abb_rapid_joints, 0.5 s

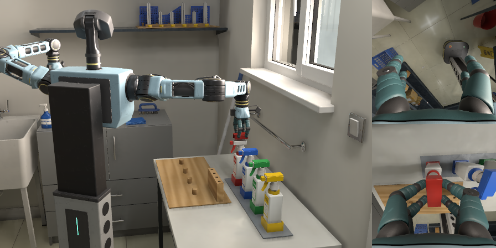R joints 62 96 -71 89 -88 82 -32, 371 -577 263, -1 -2 -100, -90 -44 1, 23, tips 18 -19 130, 19 20 131, -19 20 131, -19 -19 131. L joints 29 111 -13 117 114 -96 111, 341 409 436, 0 0 -100, 0 -100 0, 112, tips 19 66 131, 19 -66 131, -19 -66 131, -19 66 131. Torso joints 830. Base. Camera -1424 -888 840, 91 30 -28, 31 -95 0
T_ROB_R: MoveAbsJ [62.2,95.6,-70.8,89.1,-88.4,81.7,-32.2], vmax, fine, tool0;
T_ROB_R: g_MoveTo 22.6;
T_ROB_R: Set_thumb [18.4,-19.1,129.8];
T_ROB_R: Set_index [18.6,19.7,131.2];
T_ROB_R: Set_middle [-18.6,19.9,131.1];
T_ROB_R: Set_ring [-18.6,-19.0,130.6];
T_ROB_L: MoveAbsJ [29.0,110.9,-13.2,117.4,114.3,-96.3,111.1], vmax, fine, tool0;
T_ROB_L: g_MoveTo 111.7;
T_ROB_L: Set_thumb [18.6,66.1,131.0];
T_ROB_L: Set_index [18.6,-66.1,131.0];
T_ROB_L: Set_middle [-18.6,-66.1,131.0];
T_ROB_L: Set_ring [-18.6,66.1,131.0];
Set_torso [829.9];
Set_base [0.0,0.0,0.0];

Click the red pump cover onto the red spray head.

T_ROB_R: MoveAbsJ [62.0,95.3,-71.0,89.1,-88.6,81.3,-32.0], vmax, fine, tool0;
T_ROB_R: g_MoveTo 7.9;
T_ROB_R: Set_thumb [18.1,12.1,112.8];
T_ROB_R: Set_index [18.6,-27.7,94.5];
T_ROB_R: Set_middle [-18.6,-27.5,95.4];
T_ROB_R: Set_ring [-18.6,26.8,95.3];
